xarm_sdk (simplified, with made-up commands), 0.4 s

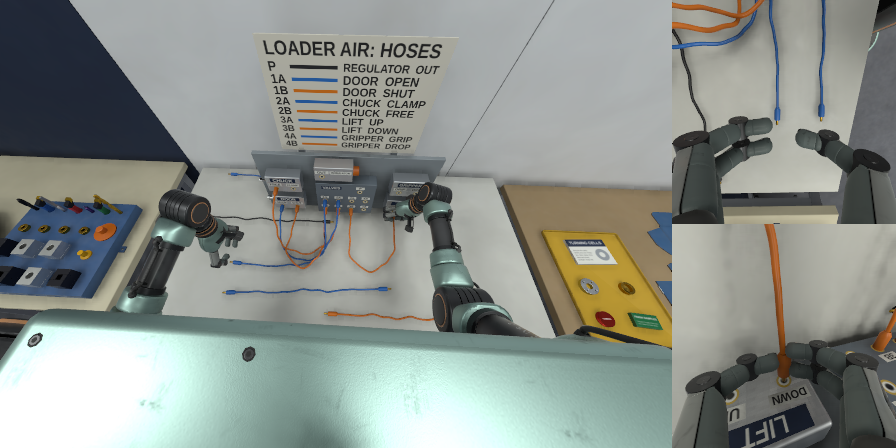R 582 -186 56, 24 29 -92, -4 96 29, 6, tips 0 -13 130, 12 9 130, -12 12 132. L 370 340 157, 0 1 -100, -100 7 0, 22, tips 0 20 130, 12 -19 131, -12 -19 131. Base. Camera 120 5 787, 50 3 -87, 6 -100 0
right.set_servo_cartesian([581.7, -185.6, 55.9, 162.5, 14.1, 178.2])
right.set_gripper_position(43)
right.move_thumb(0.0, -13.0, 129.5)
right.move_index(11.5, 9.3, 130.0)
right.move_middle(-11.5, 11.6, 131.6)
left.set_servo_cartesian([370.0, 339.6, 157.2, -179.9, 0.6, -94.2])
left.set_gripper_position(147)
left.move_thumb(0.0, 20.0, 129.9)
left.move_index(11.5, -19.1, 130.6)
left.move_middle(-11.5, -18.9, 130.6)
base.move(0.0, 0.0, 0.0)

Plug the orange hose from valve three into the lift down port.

right.set_servo_cartesian([592.0, -185.7, 56.4, 162.5, 14.1, 178.2])
right.set_gripper_position(0)
right.move_thumb(0.0, 2.6, 119.4)
right.move_index(11.5, -2.7, 123.4)
right.move_middle(-11.5, -3.8, 123.1)
left.set_servo_cartesian([369.9, 339.8, 157.1, -179.9, 0.6, -94.2])
left.set_gripper_position(150)
left.move_index(11.5, -19.1, 131.0)
left.move_middle(-11.5, -18.8, 130.7)
base.move(0.0, -0.1, 0.0)
